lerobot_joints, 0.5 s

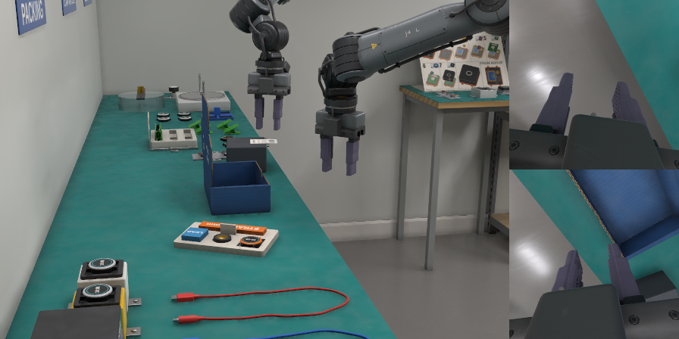R joints 41 14 -82 85 -72 -47 77, 333 3 179, 4 6 -100, 95 -32 2, 32. L joints -19 33 -29 107 -47 -66 136, 201 207 124, 0 0 -100, 78 -62 0, 47. Torso joints 715. Base. Camera 496 1607 521, -8 -96 -27, -100 8 -1
{"right_j1.pos": 41.0, "right_j2.pos": 13.8, "right_j3.pos": -82.1, "right_j4.pos": 85.1, "right_j5.pos": -71.9, "right_j6.pos": -46.6, "right_j7.pos": 77.3, "right_grip.pos": 34, "left_j1.pos": -18.7, "left_j2.pos": 33.3, "left_j3.pos": -28.9, "left_j4.pos": 106.9, "left_j5.pos": -47.4, "left_j6.pos": -65.8, "left_j7.pos": 136.2, "left_grip.pos": 50, "t1.pos": 714.5, "forward.pos": 0.0, "left.pos": 0.0, "turn_left.pos": 0.0}

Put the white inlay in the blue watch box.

{"right_j1.pos": 46.6, "right_j2.pos": 27.7, "right_j3.pos": -79.6, "right_j4.pos": 91.5, "right_j5.pos": -63.2, "right_j6.pos": -36.5, "right_j7.pos": 52.8, "right_grip.pos": 34, "left_j1.pos": -0.8, "left_j2.pos": 34.2, "left_j3.pos": -33.2, "left_j4.pos": 92.3, "left_j5.pos": -58.4, "left_j6.pos": -57.0, "left_j7.pos": 115.7, "left_grip.pos": 31, "t1.pos": 714.9, "forward.pos": -0.1, "left.pos": 0.0, "turn_left.pos": 0.0}
